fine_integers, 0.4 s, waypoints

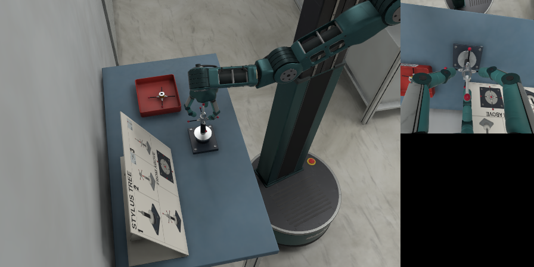R -112 -491 179, 0 0 -100, 76 -65 0, 51, tips 0 -34 152, 29 17 152, -29 17 152. Base. Camera 664 -918 1254, -52 28 -81, 46 89 1
-11219,-49064,17901,28492,13123,23,5092,0,-3394,15241,2927,1690,15219,-2906,1678,15222,0,0,0

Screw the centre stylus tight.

-11442,-48749,24069,25753,17930,3,5058,0,-3415,15186,2906,1692,15208,-2911,1669,15215,5,1,-3
